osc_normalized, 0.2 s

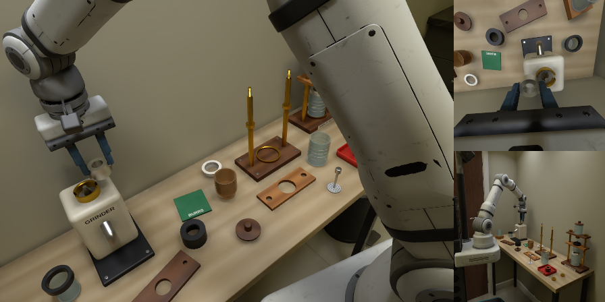R 480 377 236, 0 0 -100, -22 98 0, 36. Camera -11 274 608, 72 -24 -65, -37 -92 -7

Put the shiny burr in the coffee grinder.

[-0.022, 0.165, 0.023, 0.005, 0.008, 0.028, 1.00]
